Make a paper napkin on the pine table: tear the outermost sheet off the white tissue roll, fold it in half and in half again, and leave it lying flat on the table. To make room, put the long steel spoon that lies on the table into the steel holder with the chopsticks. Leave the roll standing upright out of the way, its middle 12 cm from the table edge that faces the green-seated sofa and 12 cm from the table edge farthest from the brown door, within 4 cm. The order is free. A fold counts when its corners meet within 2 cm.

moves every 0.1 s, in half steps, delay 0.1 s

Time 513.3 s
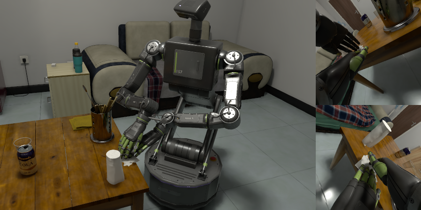C524 R475681513492600504440499420000t555603575i522610622m504626623r487611620l468597605e456649596 L484694524478596484576527559025t555396574i525362603m504350606r483360603l460377585e585637524

R500504500
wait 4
R500500500
R500498500
hold
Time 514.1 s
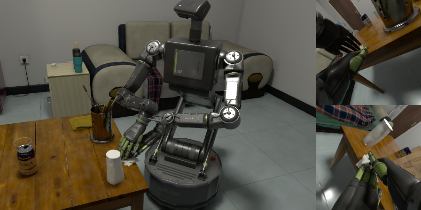C524 R475682513492600504440499420000t555603575i522610622m504626623r487611620l468597605e456649596 L484694524478596484576527559025t555396574i525362603m504350606r483360603l460377585e585637524

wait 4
R499500498
R500498500
hold
hold
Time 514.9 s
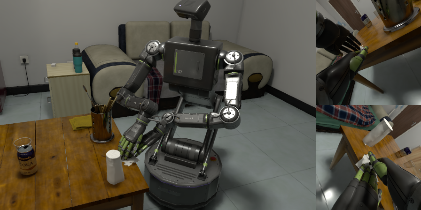C524 R475682513492600504440499420000t555603575i522610622m504626623r487611620l468597605e456649596 L484694524478596484576527559025t555396574i525362603m504350606r483360603l460377585e585637524

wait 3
R501502502
R501506502
R500508500
R500506500
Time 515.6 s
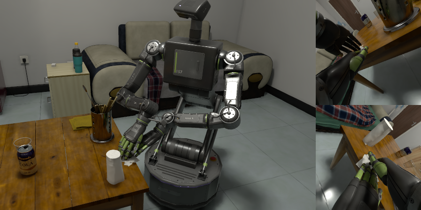C524 R475683513492600504440499420000t555603575i522610622m504626623r487611620l468597605e456650596 L484694524478596484576527559025t555396574i525362603m504350606r483360603l460377585e585637524

R500498500
Lm500504504
hold
hold
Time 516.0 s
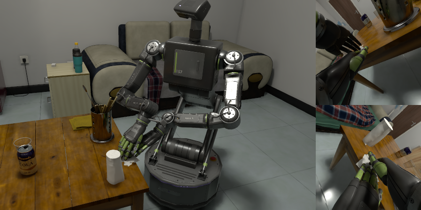C524 R475683513492600504440498420000t555603575i522611622m504626623r487611620l468597605e456650596 L484694524478596484576527559025t555396574i525361603m504350606r483360603l460377585e585637524

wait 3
R499500498 L503508501
R498502497
R495502496 L503506501
R492502495
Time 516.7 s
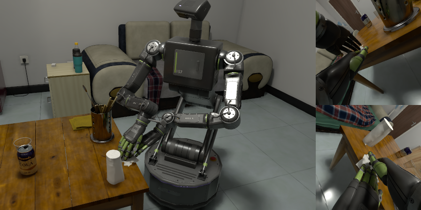C524 R475683513492600504440498420000t555603575i522610622m504626623r487611620l468597605e456650596 L484694524478596484576527559025t555396574i525361603m504350606r483360603l460377585e585637524

R491502494
R491502494
R491500494
R491500494
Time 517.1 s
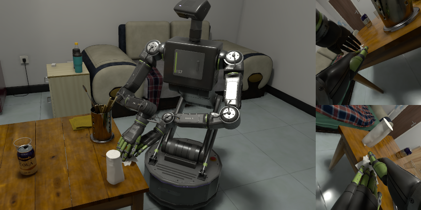C524 R473683511492600504440498420000t555603575i522610623m504626623r487611620l468597605e456649596 L484694524478596484576527559025t555396574i525361603m504350606r483360603l460377585e585637524

R493502493
R494502494
R492502495
R492502495
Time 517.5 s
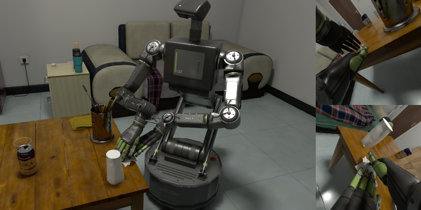C524 R472683510492600503440498420000t555603575i521609623m504626623r487611620l468597605e456649595 L484694524478596484576527559025t555396574i525361603m504350606r484360603l460377585e585637524

R495502496 L501508502
hold
hold
L503506501
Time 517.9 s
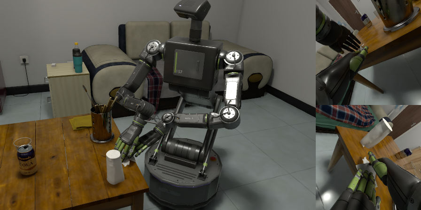C524 R471683509492600503440498420000t555603575i521608623m504626623r487611620l468597605e456648595 L484694523478596484576527559025t555396574i525361603m504350605r483360603l460377585e585637524

hold
R497502499 L503508501
R496502498i501503499
R495502496
R494504494
R490504492i501506498
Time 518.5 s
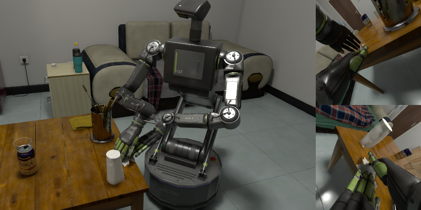C524 R470683509492600503440498420000t555603575i521607624m504626623r487611620l468597605e456648595 L484695523478596484576527559025t555396574i525361602m504350605r484359602l460377585e585637524

R490504492
R490504492i501506498 Lm501504504
R490504492i501504498
R489506490
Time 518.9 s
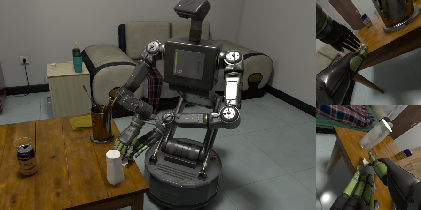C524 R469682507492600503440498420000t555603575i521605624m504626623r487611620l468597605e455648594 L484695523479596484576527559026t555396574i525361602m503349605r484359602l460377585e585637524

R488506491 Lr500502502
R489502493i501503499 L502508503
R490496492i501500500
R490486492i500498501 Li501501501
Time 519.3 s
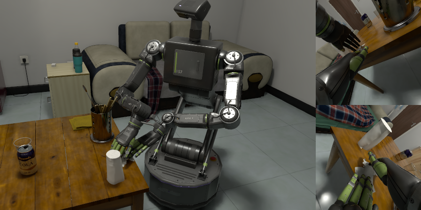C524 R466682505492600503440498420000t555603575i522607623m504626623r487611620l468597605e455647593 L484695523478596484576527559026t555396574i525361602m503349605r484359602l460377585e585637524

R490476492i499498501 Li502501501
R490470492 Li503501501
R493464493i500501500 Li504500500
R494466494
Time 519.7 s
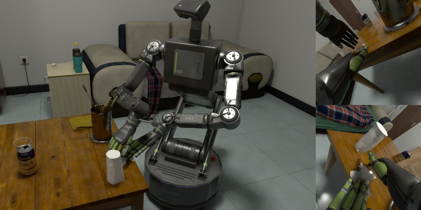C524 R464678503492600504440499420000t555603575i521605624m504626623r487611620l468597605e454645591 L484695523478596483576527559026t555396574i526361602m504349605r484359602l460377585e585637524

R498480497i500503499 Li502500500
R500494500i500504498 Li499501501
Li498502502
hold
Ri500503499 Li498503503
Ri500503499 Li499502502m501501501r500499499
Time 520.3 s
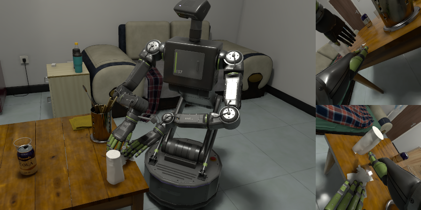C524 R464674503492600504440499420000t555603575i521606624m504626623r487611620l468597605e454644590 L484695523478596483576527559026t555396574i527360602m503349605r483359602l460377585e585637524

Li500497495m501497497r499496495
Ri500502499 Li501496495m501497496r499495494
Li501496494m501498497
Lr499500499
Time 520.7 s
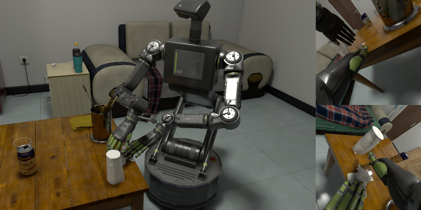C524 R464674503492600504440499420000t555603575i521609623m504626623r487611620l468597605e454644590 L484696524479597484576526559029t555396574i526357598m504346601r483355598l460377585e585637524

Li500500499m501501501r500501501
Li500501502m500501502
Lm500502503
Lr500501501
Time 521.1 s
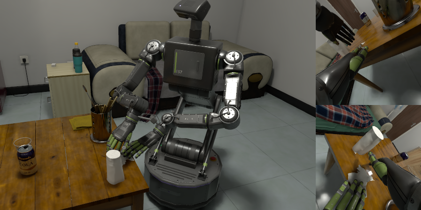C524 R464674503492600504440499420000t555603575i521608623m504626623r487611620l468597605e454644590 L484696524480597485577525559031t555396574i527356595m505345599r482354596l460377585e585637524

Lm500503503
Lm500503503
Rm500497500l500502500 Lm500503504
R497494499 L501496502
R493490500m500496501l500503499 L501492502m500503504
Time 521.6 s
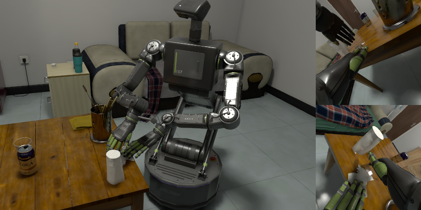C524 R464674503492600504440499420000t555603575i521608623m504624624r487611620l468599605e454644590 L484696524480597485577525559030t555396574i527356597m504345600r482355597l460377585e585637524

R486482500m500495501l500505498 L502484499m501503504
R480474498m500495501 L502476499
R476472496503504501500i500502499m500496500l499504498 L507470500500502500500m500500499
R475472494504506500500m500496500 L514470503498506501500m499497496
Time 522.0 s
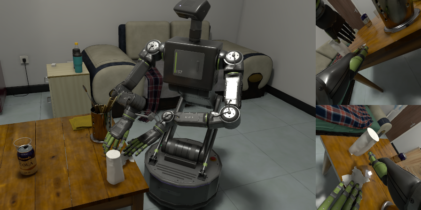C524 R460670502492600504439499420000t555603575i521608623m504618625r487611620l468604602e452642589 L484692524480597485577525559028t555396574i527357597m505348604r482355597l460377585e585636523

R480476491509512499500m500496500 L526474505498510504500m499498497
R485484491513518502500m500495500 L540478508498514504500
R490488487517522501500m500497500 L552484508496516505500e560480484
R492492486520526502500 L556486507497520507500
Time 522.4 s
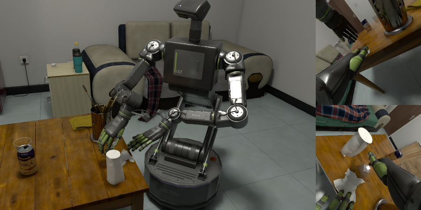C524 R455666500493599513431505428000t555603575i521607624m504612625r487611620l467605602e453638584 L491687525476596485581528552029t555396574i527357597m504346602r482355597l460377585e592633520

R495492489518524503500 L557492505497522507500
R496494490515520502500 L559500504496522505500
R496494493510514501500 L558508502496522505500
R498496497506508501500 L556514499499522506500
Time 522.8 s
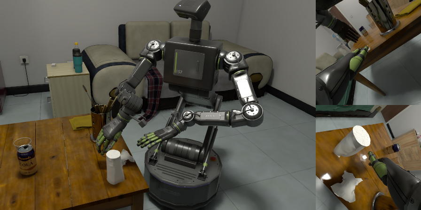C524 R454665498496596527420513442000t555603575i521607624m504612625r487611620l467605602e458632573 L503686525470594487587533537029t555396574i527357597m504346602r482355597l460377585e608629519

R500496500503504501500 L549518496499520506500
L542518495498518504500
L529512498499514503500
L519506500501508502500
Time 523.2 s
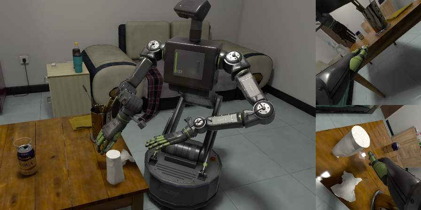C524 R454665498497596529418514444000t555603575i521607624m504612625r487611620l467605602e460631571 L513690525465593490590537524029t555396574i527357597m504346602r482355597l460377585e621626521

L509502499500504500500
hold
hold
hold
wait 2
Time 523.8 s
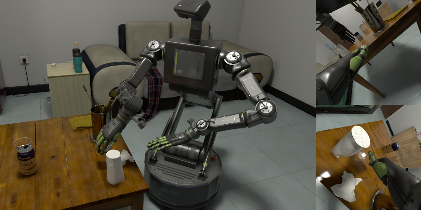C524 R454665498497596529418514444000t555603575i521607624m504612625r487611620l467605602e460631571 L515691524464593492591537521029t555396574i527357597m504346602r482355597l460377585e623626521

L498498501
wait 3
Ri500501500m500499500
Rt502493506i497487504m500484501r500494501l500499500
Rt498480512i495465506m500454491r500466500l501482507
Rt488466512i496455503m501440467r502436477l505451501
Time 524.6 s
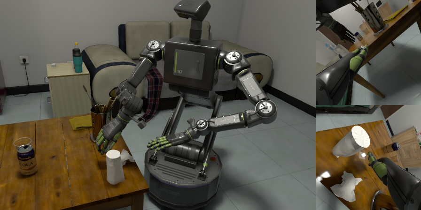C524 R454665498497596529418514444000t556600579i519600626m504600625r487606621l467603602e460631571 L515691524464593492590537521029t555396574i527357597m504346602r482355597l460377585e623626521

Rt475456503i499461498m502454453r503441452l510437475
Rt474462494i501477497m502479462r503469449l509456453
Ri500489498m501495482l505485462
Rt491489497m500499494r500500490l501502483
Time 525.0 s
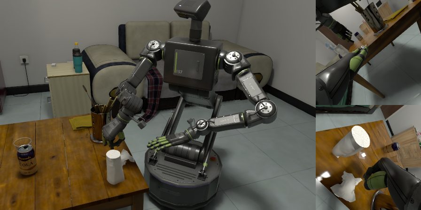C524 R454665498497596529418514444000t529552584i517554626m506544578r490540572l477536570e460631571 L515691524464593492590537521029t555396574i527357597m504346602r482355597l460377585e623626521

Rt496496498i500498500m500500498r500500497l501501494
R501500502t496497498i500498500l500500497
R505506504502502499500t497498499i500497499l501500498
R511512507506502499500i500497499
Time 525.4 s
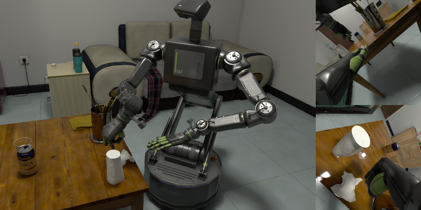C524 R454665498497596529418514444000t522545580i517551625m506544574r490540566l477538560e460631571 L515691524464593492590537521029t555396574i527357597m504346602r482355597l460377585e623626521

R517520508508502497500
R522526510510502496500
R526528512511502495500i500499500
R522526512510502496500
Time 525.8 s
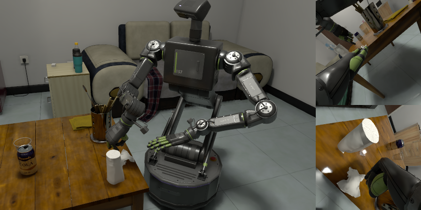C524 R458670500499593535418520447000t521545580i517549625m506544574r490540566l478539560e463632570 L515691524464593492590537521029t555396574i527357597m504346602r482355597l460377585e623626521

R515524509507502496500
R508522505
R504520502
R501520502
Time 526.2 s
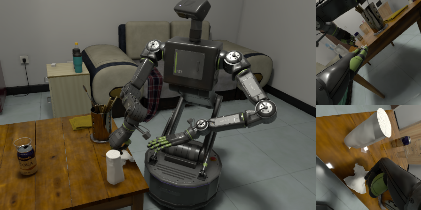C524 R461676502502592540418524449000t521544580i517547624m506544574r490540566l478539560e466633570 L515691524464593492590537521029t555396574i527357597m504346602r482355597l460377585e623626521

R500518500
R498516501
R499510503
R501504502
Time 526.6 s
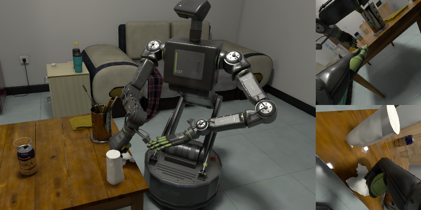C524 R461680502502592540418524449000t521544580i517547624m506544574r490540566l478539560e467634570 L515691524464593492590537521029t555396574i527357597m504346602r482355597l460377585e623626521

R500500500
hold
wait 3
R499500503
R499502503
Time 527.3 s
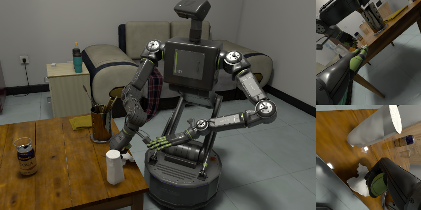C524 R461681501502592539418524448000t521544580i517547624m506544574r490540566l478539560e467635571 L515691524464593492590537521029t555396574i527357597m504346602r482355597l460377585e623626521

hold
R500502500
hold
R501502502
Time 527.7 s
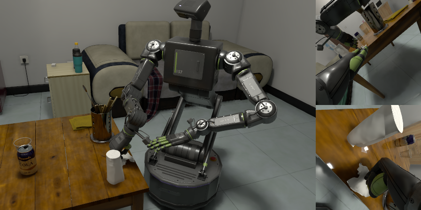C524 R461682501502592539418524449000t521544580i517547624m506544574r490540566l478539560e467635571 L515691524464593492590537521029t555396574i527357597m504346602r482355597l460377585e623626521

hold
hold
Ri500502501
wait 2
R502502503
R505502504
R510502508
R515502512
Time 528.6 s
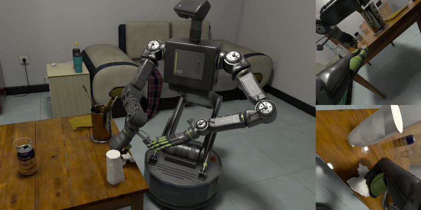C524 R462681502502592539418524448000t521544580i517548625m506544574r490540566l478539560e467635571 L515691524464593492590537521029t555396574i527357597m504346602r482355597l460377585e623626521

R514502515i499501500
R514502515
R516502514i499500500
R517502516
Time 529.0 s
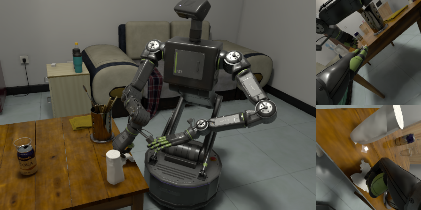C524 R465681504502592539418524448000t521544580i517548624m506544574r490540566l478539560e467637572 L515691524464593492590537521029t555396574i527357597m504346602r482355597l460377585e623626521

R516504514
R512504511i500501500
hold
R503502505
